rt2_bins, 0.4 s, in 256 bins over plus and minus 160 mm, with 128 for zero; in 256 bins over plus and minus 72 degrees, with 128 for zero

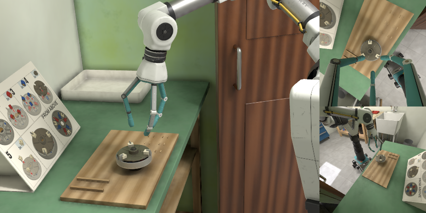R 555 -9 161, 17 13 -98, -91 -35 -21, 56, tips 0 -35 199, 30 17 199, -30 17 199. Base. Camera -205 874 722, 57 -72 -40, -80 -60 -6

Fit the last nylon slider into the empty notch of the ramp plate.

0 125 135 153 130 132 129 168 128 128 128 128 128 128 128 128 128 128 128 128
